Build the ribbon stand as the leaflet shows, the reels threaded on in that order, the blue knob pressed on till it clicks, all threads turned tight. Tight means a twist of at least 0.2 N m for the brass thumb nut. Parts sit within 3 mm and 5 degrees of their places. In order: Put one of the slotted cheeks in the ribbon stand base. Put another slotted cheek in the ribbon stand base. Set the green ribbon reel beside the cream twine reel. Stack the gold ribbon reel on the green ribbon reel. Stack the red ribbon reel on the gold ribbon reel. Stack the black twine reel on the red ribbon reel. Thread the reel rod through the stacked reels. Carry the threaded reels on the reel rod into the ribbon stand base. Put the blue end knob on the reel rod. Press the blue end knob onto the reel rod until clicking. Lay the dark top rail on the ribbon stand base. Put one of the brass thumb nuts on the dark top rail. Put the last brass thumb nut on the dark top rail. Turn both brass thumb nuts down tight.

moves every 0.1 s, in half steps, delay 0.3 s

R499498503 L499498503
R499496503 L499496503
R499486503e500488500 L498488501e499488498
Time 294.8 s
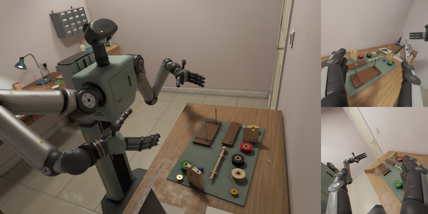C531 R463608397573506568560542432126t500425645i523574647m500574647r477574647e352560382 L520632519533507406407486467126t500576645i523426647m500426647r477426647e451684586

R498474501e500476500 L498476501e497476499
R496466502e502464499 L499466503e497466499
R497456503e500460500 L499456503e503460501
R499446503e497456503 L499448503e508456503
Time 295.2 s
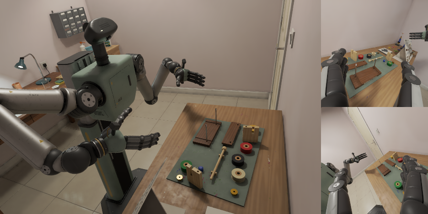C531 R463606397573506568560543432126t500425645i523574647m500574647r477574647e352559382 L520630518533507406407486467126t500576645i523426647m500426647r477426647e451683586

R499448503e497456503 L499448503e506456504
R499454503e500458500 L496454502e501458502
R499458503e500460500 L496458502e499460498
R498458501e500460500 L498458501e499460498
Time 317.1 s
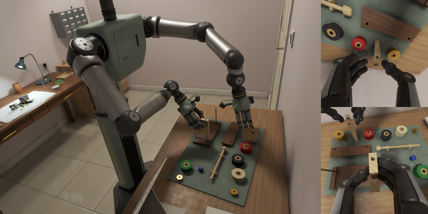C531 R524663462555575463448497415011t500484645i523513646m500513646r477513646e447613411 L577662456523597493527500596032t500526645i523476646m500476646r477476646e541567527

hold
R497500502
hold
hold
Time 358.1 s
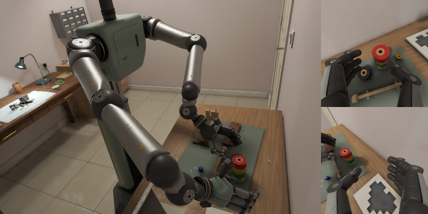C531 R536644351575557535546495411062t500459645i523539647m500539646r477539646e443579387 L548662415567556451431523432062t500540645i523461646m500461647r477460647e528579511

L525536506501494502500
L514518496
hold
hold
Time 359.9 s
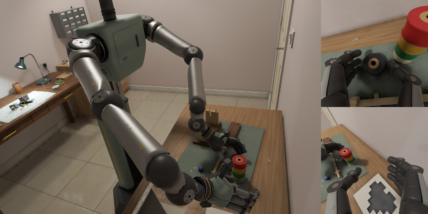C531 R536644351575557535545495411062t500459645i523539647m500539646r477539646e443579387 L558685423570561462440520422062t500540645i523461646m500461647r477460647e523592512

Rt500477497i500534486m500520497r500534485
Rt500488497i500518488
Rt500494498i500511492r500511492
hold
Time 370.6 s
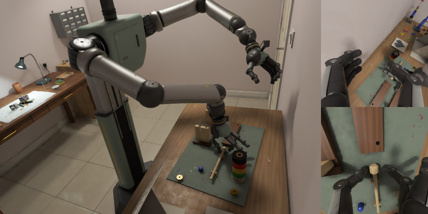C531 R546685441515599492585483450033t500473645i523603629m500525646r477601631e472589417 L594607455510556418402492483062t500541645i523461647m500461647r477461647e548539575

Rt500510500m500490500
Rt500502500m500498500
Rt500506498i500497503m500492497r500501499
Rt500502499i500500501m500498499r500502498
Rt500507498i500497502m500491497r500501499
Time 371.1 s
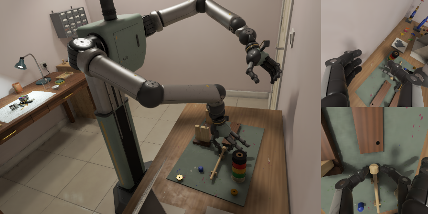C531 R546685441515599492585483450023t500479645i523603629m500520646r477600631e472589417 L594607455510556418402492483062t500541645i523461647m500461647r477461647e548539575

Rt500511497i500496504m500485495r500498501
Rt500513495i500493506m500481493r500495504
Ri500494505r500494505
R497492499i500494505r500496503
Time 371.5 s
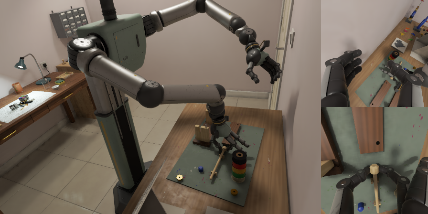C531 R546685441515599492585483450018t500481644i523601631m500517646r477599632e472589417 L594607455510556418402492483062t500541645i523461647m500461647r477461647e548539575

R497484499i500495504r500497502
R497470499i500496503e503482493
R497452499502500499500r500498501e504472488
R498436492505504492500r500497502
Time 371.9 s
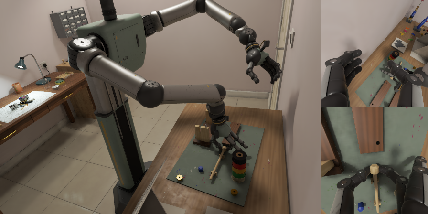C531 R546685441515599492585483450016t500482644i523593637m500516646r477592638e472589417 L594607455510556418402492483062t500541645i523461647m500461647r477461647e548539575

R498428480511508484500
R496424470516512476500r500496502
R494424466519514473500i500499500r500498501
R495424468520516472500
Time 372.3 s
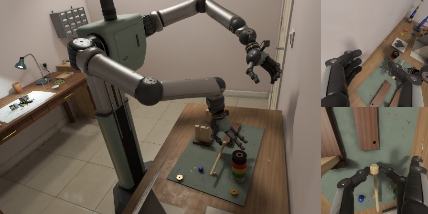C531 R547673440519598494583481448016t500482644i523590640m500516646r477589640e468584409 L594607455510556418402492483062t500541645i523461647m500461647r477461647e548539575

R498426469520516472500r500497501
R498426469520514472500i500496502e421492447
R498428469519514470500i500494503r500497502e424492455
R498428469519514470500t500511496i500493504r500496502
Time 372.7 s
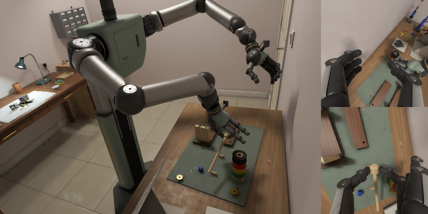C531 R547657433539592505572473436016t500482644i523588640m500516646r477586642e452582393 L594607454510556418402492483062t500541645i523461647m500461647r477461647e548539575

R496428470520514472500
R498426469522514470500i500495502r500499500
R499428471520514472500i500497501r500499500
R499428471519516470500r500498500
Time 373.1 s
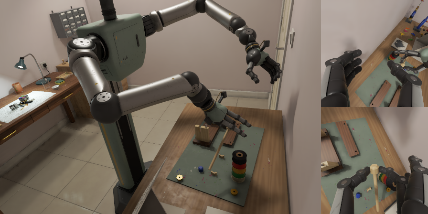C531 R547643427556582512560469426016t500482644i523583643m500516646r477582644e439581386 L594607455510556418402492483062t500541645i523461647m500461647r477461647e548539575

R499426471519516470500i500499500
R497428472519514470500e443498490
R499428471519514470500e448496491
R499434471519514470500
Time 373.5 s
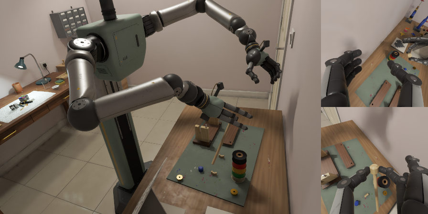C531 R548626420574565516544471415016t500482644i523579645m500516646r477579645e424581381 L594607454510556418402492483062t500541645i523461647m500461647r477461647e548539575

R500444472521514469500
R500454472521516469500
R499466471520516472500
R500476472519514470500
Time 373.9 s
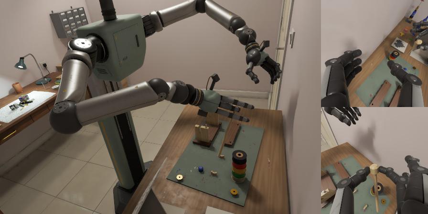C531 R548611414588546515529476407016t500482644i523578645m500516646r477577645e412581379 L594607454510556418402492483062t500541645i523461647m500461647r477461647e548540575

R499488475519514470500
R499498475519514470500
R501502474517514471500
R499508479514512477500
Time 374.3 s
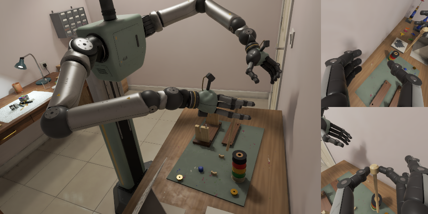C531 R548602406597520510512488402016t500482644i523578645m500516646r477577645e402587381 L594607454510556418402492483062t500541645i523461647m500461647r477461647e548540575

R498518489510508485500
R498518497505504492500e508518509
R498510501502502496500e509506504
hold
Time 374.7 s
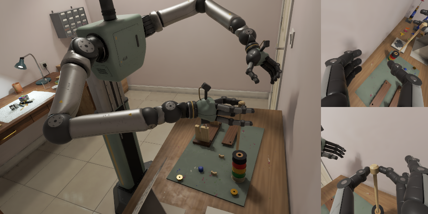C531 R548602401600503503503498400016t500482644i523578645m500516646r477577645e401593383 L594607454510556418402492483062t500541645i523461647m500461647r477461647e548540575

hold
hold
hold
hold
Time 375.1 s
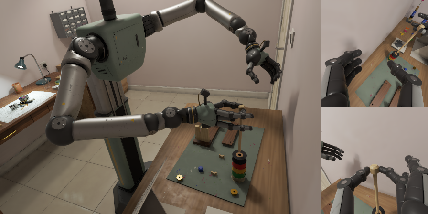C531 R548605400600499501501501400016t500482644i523578645m500516646r477577645e402595384 L594607454510556418402492483062t500541645i523461647m500461647r477461647e548539575

R499498503
R500498504
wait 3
R497508502497500499500
R495520503
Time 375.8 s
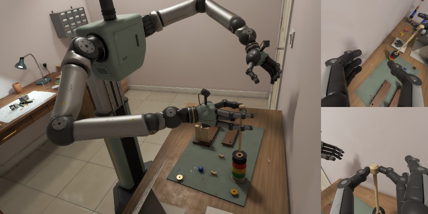C531 R549605400600499501501501400016t500482644i523578645m500516646r477577645e402595384 L594607454510556418402492483062t500541645i523461647m500461647r477461647e548539575

R495524503497500499500
R498520504
R499518503
R498514501
R498506501
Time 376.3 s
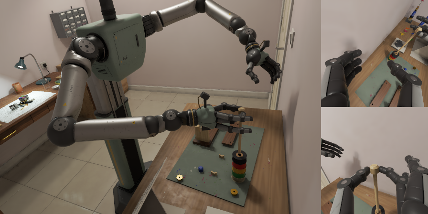C531 R548609401600499501501499400016t500482644i523578645m500516646r477577645e402597385 L594607454510556418402492483062t500541645i523461647m500461647r477461647e548539575

hold
R498498501
hold
R498500501
